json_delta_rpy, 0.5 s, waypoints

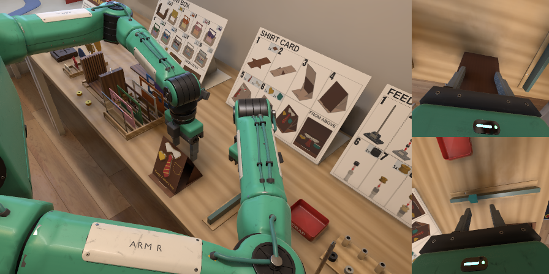R 629 -114 97, 12 4 -99, -96 -25 -12, 44. L 504 41 91, 0 1 -100, 27 -96 -1, 70. Base. Camera 266 -572 751, 33 65 -68, 90 -44 1

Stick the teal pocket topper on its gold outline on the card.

{"right": {"position": {"x": 30.5, "y": -0.7, "z": -20.5}, "rotation": {"roll": -1.9, "pitch": 6.1, "yaw": -0.2}}, "left": {"position": {"x": -0.2, "y": 0.3, "z": 0.0}}}
